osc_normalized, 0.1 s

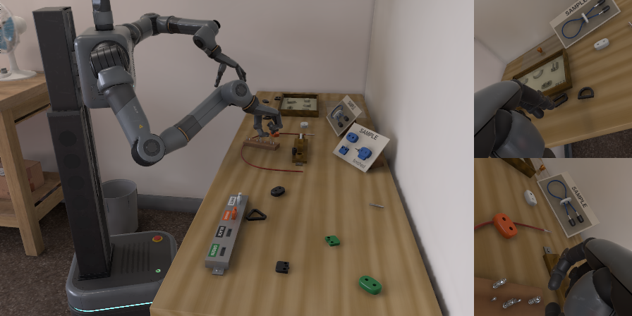R 600 -207 50, 20 -16 -97, 93 34 14, 6, tips 17 31 108, 25 62 109, 6 44 75, -13 40 67. L 520 199 148, 0 0 -100, -100 0 0, 96, tips 17 13 122, 29 -106 123, 6 -107 125, -18 -107 121. Base. Camera 230 -1585 592, 16 90 -40, 98 -18 -2

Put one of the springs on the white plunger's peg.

[0.002, 0.005, -0.003, 0.005, 0.003, 0.000, 0.88, 0.000, 0.000, 0.000, 0.000, 0.000, 0.000, 0.000, 0.000, 0.000, 0.000, 0.000, 0.000, 0.000, 0.000, 0.000, 0.000, 0.000, 0.000, -1.00, 0.000, 0.000, 0.000, 0.000, 0.000, 0.000, 0.000, 0.000, 0.000, 0.000, 0.000, 0.000, 0.000, 0.000, 0.000]
